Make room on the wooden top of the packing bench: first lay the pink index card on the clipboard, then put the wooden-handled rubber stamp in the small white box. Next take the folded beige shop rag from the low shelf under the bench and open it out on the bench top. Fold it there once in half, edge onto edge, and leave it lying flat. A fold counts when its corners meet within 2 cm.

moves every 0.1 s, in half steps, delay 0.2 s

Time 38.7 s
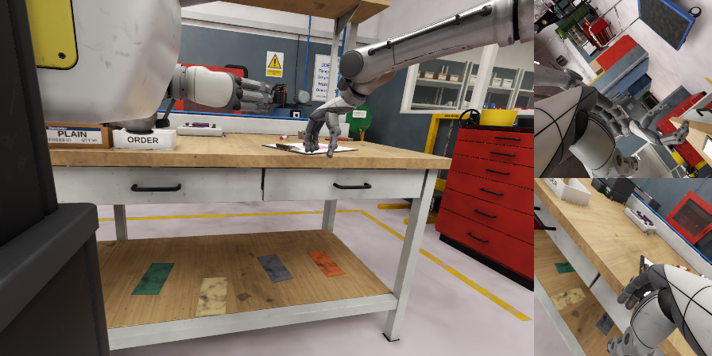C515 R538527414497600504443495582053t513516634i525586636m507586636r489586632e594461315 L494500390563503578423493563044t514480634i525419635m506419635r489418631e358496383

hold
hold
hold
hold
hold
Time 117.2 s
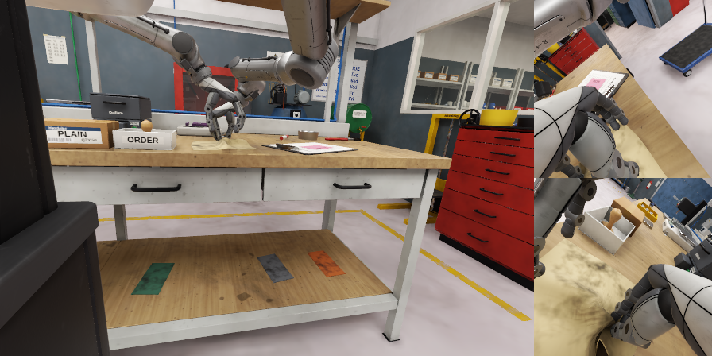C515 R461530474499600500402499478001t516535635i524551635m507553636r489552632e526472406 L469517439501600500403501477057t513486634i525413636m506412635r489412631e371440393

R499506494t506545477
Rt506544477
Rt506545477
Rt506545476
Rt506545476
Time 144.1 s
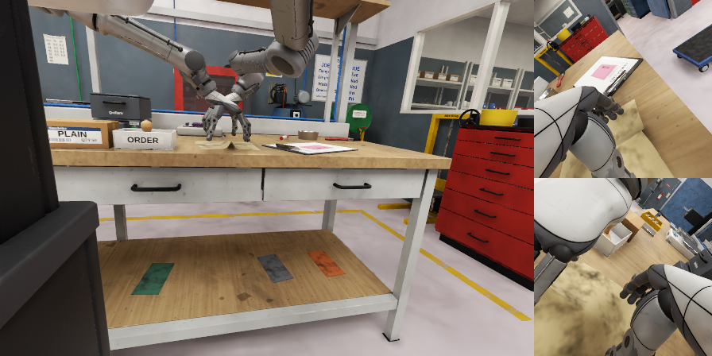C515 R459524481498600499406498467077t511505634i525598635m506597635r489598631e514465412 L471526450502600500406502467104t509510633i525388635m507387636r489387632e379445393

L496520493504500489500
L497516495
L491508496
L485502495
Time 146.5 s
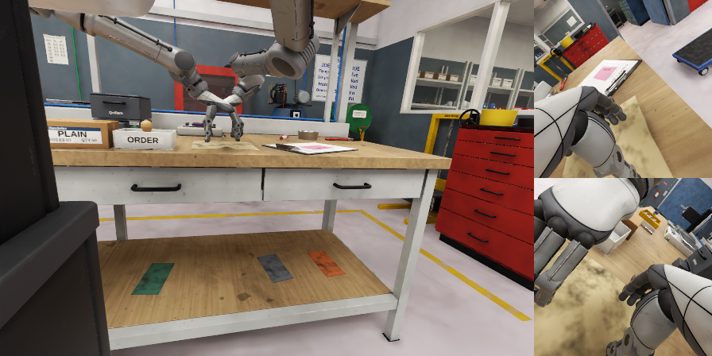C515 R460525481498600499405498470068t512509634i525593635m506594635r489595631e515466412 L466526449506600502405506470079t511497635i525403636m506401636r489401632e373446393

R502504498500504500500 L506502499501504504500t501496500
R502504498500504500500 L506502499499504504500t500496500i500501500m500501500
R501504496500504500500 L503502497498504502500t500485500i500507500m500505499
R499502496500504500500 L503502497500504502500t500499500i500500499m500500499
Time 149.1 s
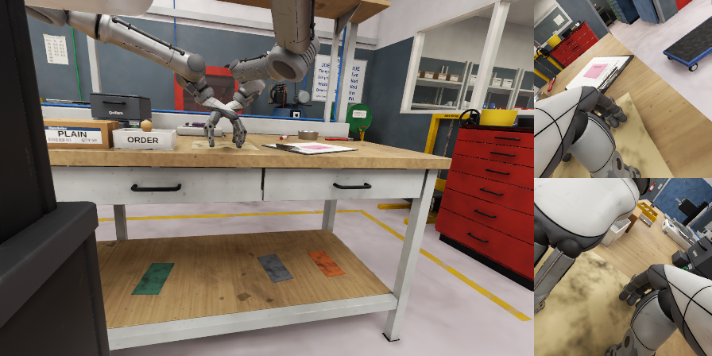C515 R460530481499600500403499475070t511507634i525592635m506593635r489593631e515468411 L468531450502600500403502475069t512492634i525406636m506407635r489406632e380450392

Ri500495500m500495500r500495500 Lt501495500i500504500m500505500r500505500
Rt501505500i500495500m500495500r500495500 Lt501495500i500504500m500505500r500505500
Rt501505500i500495500m500495500r500495500 Lt501495500i500505500m500505500r500505500
Rt501505500i500495500m500495500r500495500 Lt501495500i500505500m500505500r500505500
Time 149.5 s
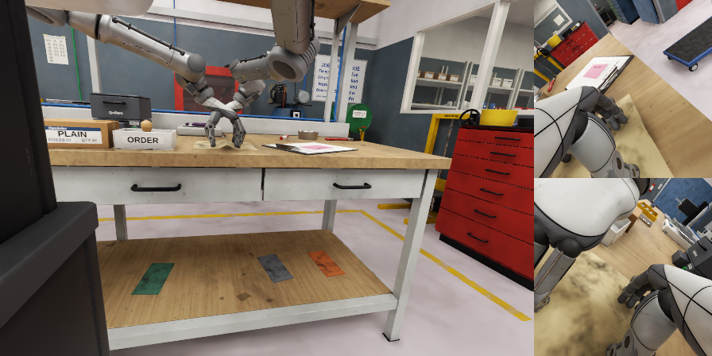C515 R460531481499600500403499475061t512509634i525586635m506587635r489587631e515468411 L468531450502600500403502475060t512489634i525410636m506413635r489413632e380450392

Rt501506500i500495500m500496500r500495500 Lt501495500i500505500m500505500r500505500
Rt501506500i500495500m500496500r500495500 Lt501495500i500505500m500505500r500505500
Rt501506500i500495500m500496500r500495500 Lt501495500i500505500m500505500r500506500
Rt501506500i500495500m500496500r500495500 Li500505500m500505500r500506500
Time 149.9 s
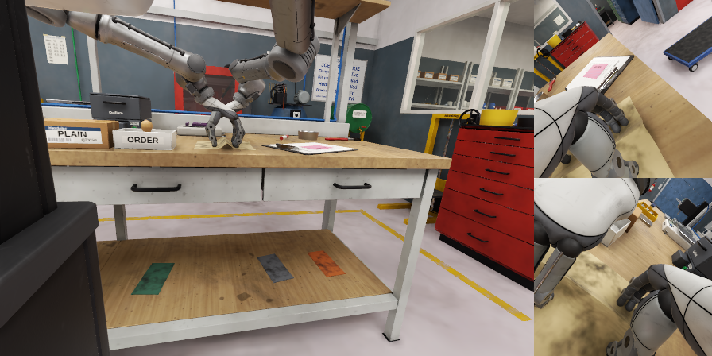C515 R460531481499600500403499475052t512512634i525579635m506582635r489580631e515468411 L468531450502600500403502475051t513484634i525415636m506419635r489419632e380450392

Rt501506500i500495500m500496500r499495500 Lt501496500i500505500m500505500r500506500
Rt501506500i500495500m500496500r499495500 Lt501496500i500505500m500505500r500506500
Rt501506500i500495500m500496500r500495500 Lt501496500i500505500m500505500r500506500
Ri500495500m500496501r500495500 Lt501496500i500505500m500505500r500506500
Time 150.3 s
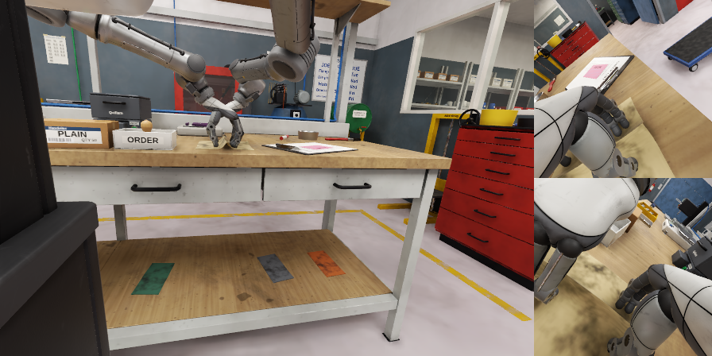C515 R460530481499600500403499475042t513517634i525574635m506576635r489573631e515468411 L468530450502600500403502475041t514480634i525420636m506425635r489427632e380450392

Rt501505501i500495500m500496501r500495500 Lt501496500i500505500m500505500r500506500
R499506496t501505500i500495500m500495500r500495500 Lt501496500i500505500m500505500r500506500
Rt501506500i500494500m500495500r500495500 Lt501496501i500505500m500505500r500506500
Rt501507500i500494500m500495500r500495500 L497504497t501496501i500505500m500505500r500506500
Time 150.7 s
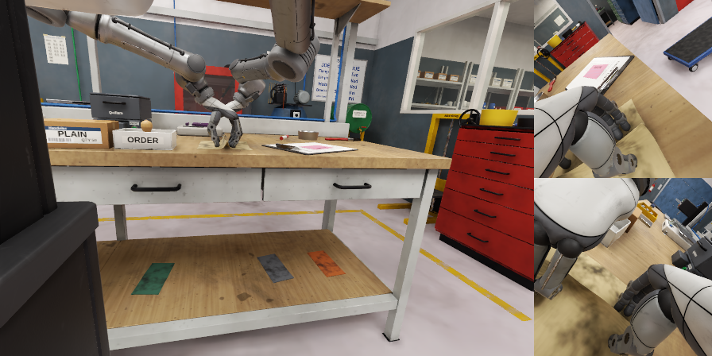C515 R460530481499600500403499475032t514521634i525568636m506571636r488567631e515468411 L468530450502600500403502475031t514476634i525426635m506432635r489435632e380450392

Ri500494500m500495500r500495500 Lt501495500i500505500m500505500r500506500
R499506496t501506500i500494500m500495500r500495500 Lt501493500i500505500m500505500r500506500
Rt501506500i500494500m500495500r500495500 Lt501493500i500505500m500505500r500506499
Rt501506500i500494500m500495500r500495500 Lt501494500i500505500m500506500r500505499
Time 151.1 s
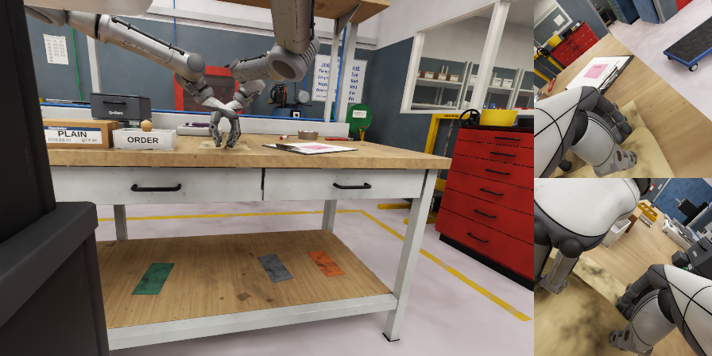C515 R460530481499600500403499475020t515526634i525561636m506565635r489561631e515468411 L468530450502600500403502475021t515472634i525432635m506438636r489443632e380450392

Rt501506500i500493499m500495500r500495500 Lt501493500i500505500m500506500
Rt501507500m500495500r500495500 Lt501492500i500506500m500506500
Rt501507500m500494500 Lt501496499i500506499m500507499
Rt501503500m500494500 Li500506500m500501499
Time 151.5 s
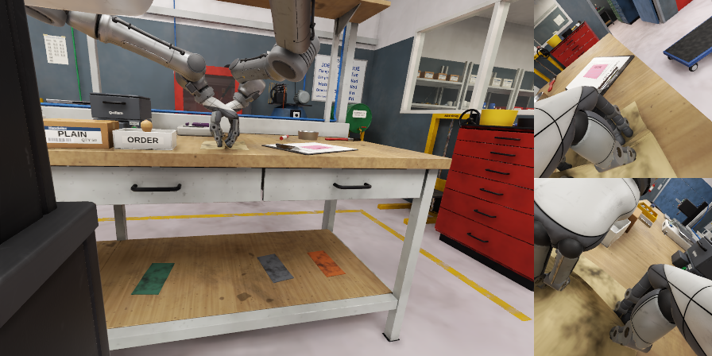C515 R460530481499600500403499475009t515531635i526553635m506559636r488554632e515468411 L468530450502600501403502475011t515468635i525438636m506443636r489448631e380450392

Rt502513497i499496499m500496498 Li500505500
Rt504530489i496488494m500492495 Li500506499
Rt506545480i493480490m499488493 Lt501488497i499505497m500504498
Rt506545476i492477487m499488493 Lt503472490i496513493m499509496
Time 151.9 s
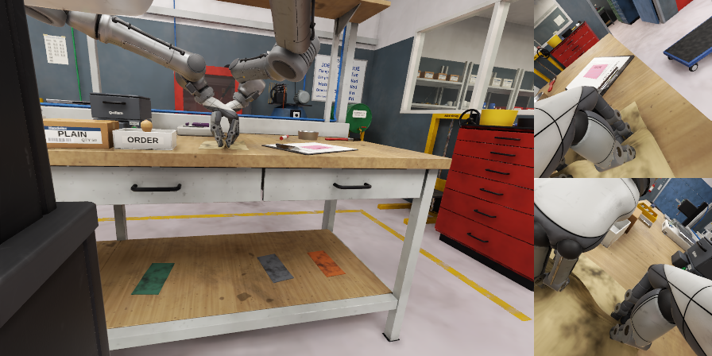C515 R460530481499600500403499475002t516534635i525550634m506555635r488552632e515468411 L468530450502600501403502475005t516466634i525445636m507445636r489449631e380450392

Rt506544476 Lt505459480i495520489m499513493
Rt506544476 Lt506457477i495522488m499514493r500501500
Rt506544477m497488494 Lt506458478
Rt506544477m497487494 Lt506458478i495523488
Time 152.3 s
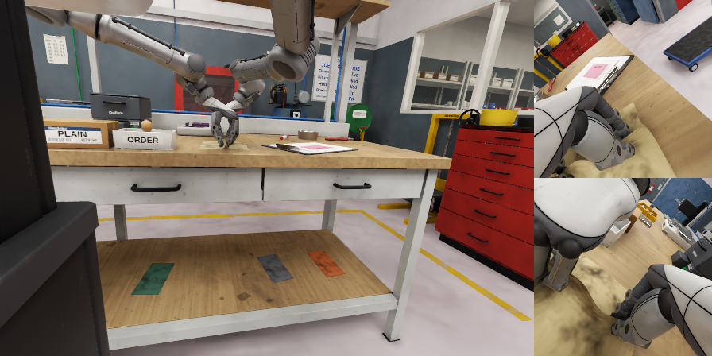C515 R460530481498600500403498475000t516537634i525551635m509554634r488552632e515468411 L468531450502600500403502475000t517462634i523446635m506446635r489447631e380450392

Rt506545477 Lt506458477m500514492
Rt506545476 Lt506457477i494523488m500515492
Rt506545476 Lt506457477i494523488
Rt506544476 Lt506457477
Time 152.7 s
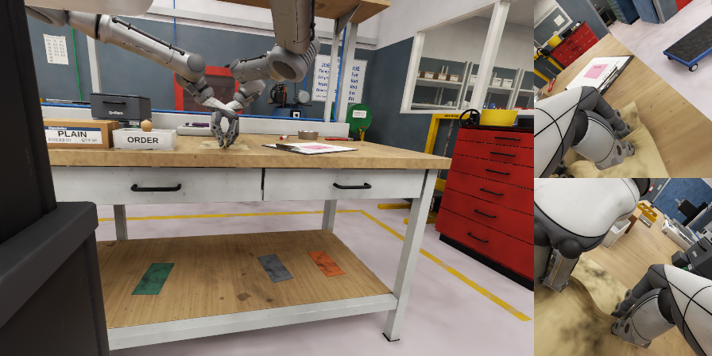C515 R460530481498600500403498475000t516537634i525551635m502553635r488551631e515468411 L468530450502600501403502475000t517462634i525447635m505446635r489447632e380450392

Rt506544476 Lt506456477m500515492
R500496498502500498500t506545476 L497494497t506456477
R502476498501500496500t506545476 L499476496502500498500t506456477i494523488
R502458498501500496500t506544476 L501458496503500493500t506456476i494524487m499516491
R501448496503500495500t506544476 L501448496503500493500t506455476e484476503
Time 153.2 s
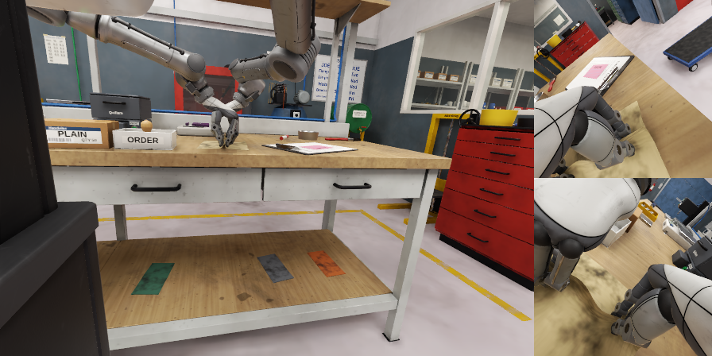C515 R461530481500600500403500475000t516538634i525552635m502553635r488551631e516468411 L468530450502600500403502475000t517462634i525448635m506446636r489447632e379450392

R503448495503500493500t506544476 L503450495501500494500t506455476i494524487e490478502
R510452498502500491500t506544476 L509454496502500491500t506455476e497486503
R523456503503500485500t506544476 L521456502503500485500t506455476
R536460505505500476500t506544476 L536458505505500474500t506455476
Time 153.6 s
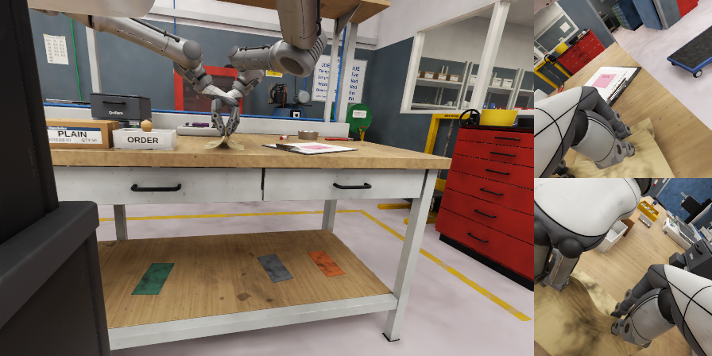C515 R462520481504600501403504475000t516538634i525552635m502553635r488551631e519465411 L470520450507600502403507475000t516462634i524448635m507446636r489447632e376444393

R546462506508500470500t506544476 L548464504507500468500t506455476
R552464505509500467500t506544476 L552468503509498467500t506455476
R554468505509500467500t506544476 L554468505509498467500t506455476
R555468507508500470500t506544477 L554470505507500468500t506455475
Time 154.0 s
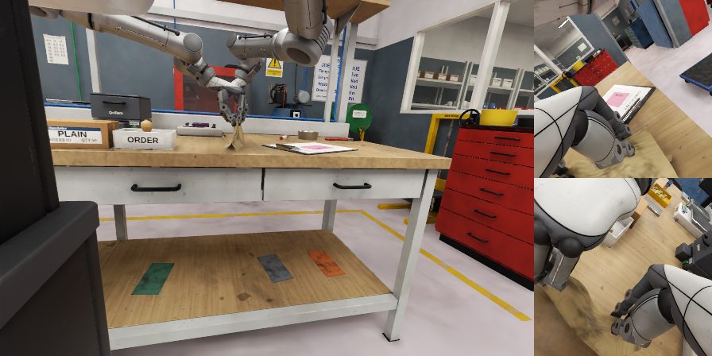C515 R471512483522597506406523476000t516538634i525552635m502553635r488551631e523458412 L479511452525597506406526476000t516462634i524448635m507446636r489447632e374446393

R542476505505500476500t506544477 L542478503507500476500t506455475
R518488500503500487500t506544476 L518488500t506454475
Rt506544476 L503494497501500496500t506454475
Rt506544476 L497498495t506454475
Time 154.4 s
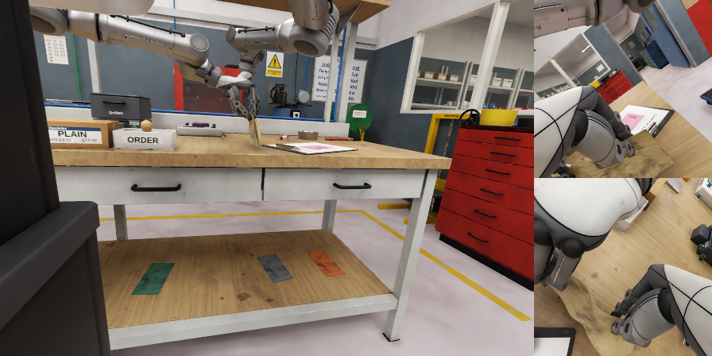C515 R482506485540591511412542478000t517538634i525552635m502554635r488551631e526453413 L490506454543590511413544478000t516462634i524448635m507446636r489447632e378455391

Rt506544476 Lt506454475
Rt506544476 Lt506454475
Rt506544476 Lt506454475
Rt506544476 Lt506454475
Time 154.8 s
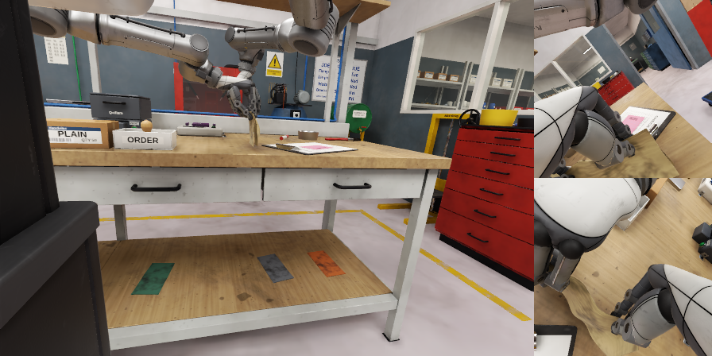C515 R482506485541590511412543478000t517538634i525552635m502553635r488551631e526452413 L490506454544589511414545478000t516462634i524448635m507446636r489447632e378456391

Rt506544476 L499496494t506454475
Rt506544476 Lt506454475
Rt506544476 Lt506454475
Rt506544476 L499498494t506454475
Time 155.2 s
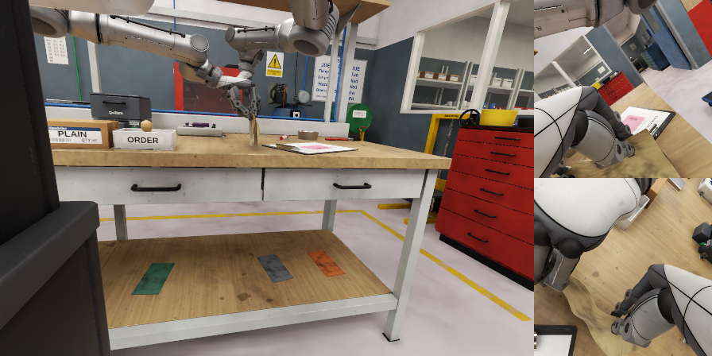C515 R482506485541591511412542478000t517538634i525552635m502553635r488551631e526452413 L490506454544589511414545478000t516462634i524448635m507446636r489447632e378456391

Rt506544476 Lt506454475
Rt506544476 Lt506454475
Rt506544476 Lt506454475
Rt506544476 Lt506454475
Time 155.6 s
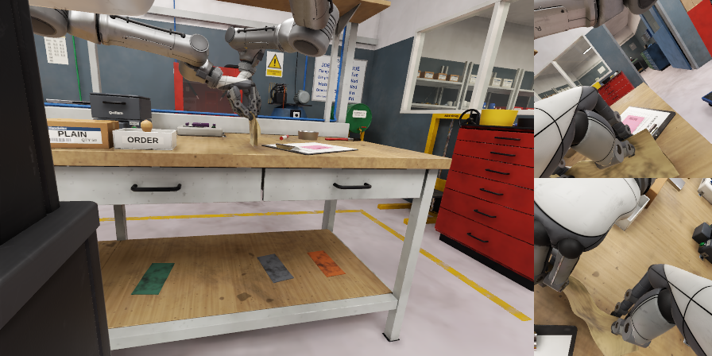C515 R482506485541591511412542478000t517538634i525552635m502553635r488551631e526452413 L490506454544589511414545478000t516462634i524448635m507446636r489447632e378456391

Rt506544476 Lt506454475
Rt506544476 Lt506454475
Rt506544476 Lt506454475
Rt506544476 Lt506454475
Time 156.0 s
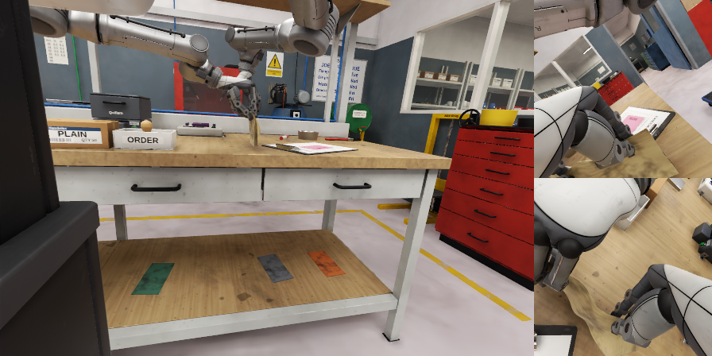C515 R482506485541591511412542478000t517538634i525552635m502553635r488551631e526452413 L490506454544589511414545478000t516462634i524448635m507446636r489447632e378456391

Rt506544476 Lt506454475
Rt506544476 Lt506454475
R498500498t506544476 L497500497t506454475
R495512497t506544476 L495512495t506454475e506508499
R489522494t506544476 L490522492t506454475
